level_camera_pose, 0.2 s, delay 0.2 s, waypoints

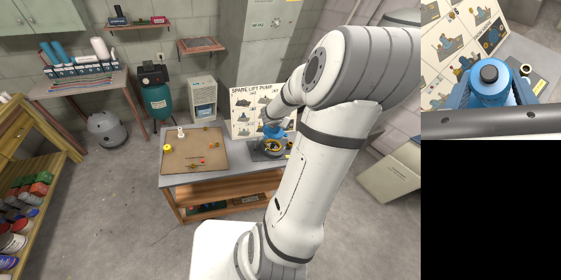R 338 501 584, 49 65 58, 77 0 -64, 51. Base. Camera 730, 0 74 67, 100 0 0
R584625396549565558577500436051 B500500500

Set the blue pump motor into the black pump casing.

R592640395550565558576500435045
